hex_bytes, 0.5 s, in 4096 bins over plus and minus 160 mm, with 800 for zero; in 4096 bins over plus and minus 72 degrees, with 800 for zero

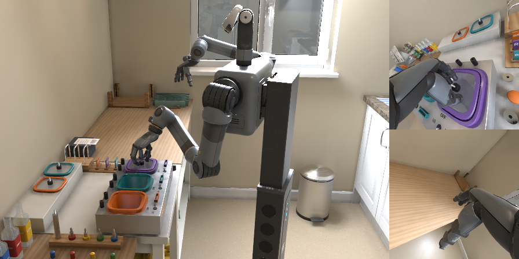R -54 567 2161, -1 100 0, -63 -1 78, 96, tips 17 -13 122, 29 106 123, 6 107 125, -18 107 121. L -227 787 1637, -3 100 -3, 76 4 65, 37, tips 17 -19 124, 26 -73 124, 6 -73 124, -13 -40 67. Base. Camera 1767, 0 36 93, 100 -1 0

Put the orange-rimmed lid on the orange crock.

8008008008008008000008008008008008008008008008008008008007216504AA7F38018BB9EA7FF7E57FE800800800800800800800800800800800800
